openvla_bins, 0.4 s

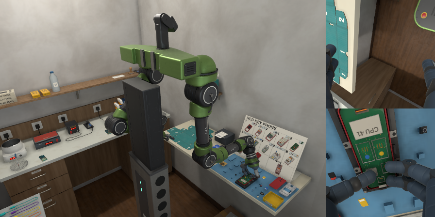R 549 432 1418, 3 88 48, -48 -40 78, 12, tips 0 -15 128, 12 14 131, -12 14 130. L 20 272 1638, 39 67 64, -63 69 -34, 126, tips 0 75 145, 12 -74 147, -12 -74 147. Base. Camera 1931, -6 -91 -41

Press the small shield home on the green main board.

130 128 129 128 128 128 38 128 126 129 128 128 128 128 128 128 128 128 128 128 128 128 255 128 128 128 128 128 128 128 128 128 128 128 128
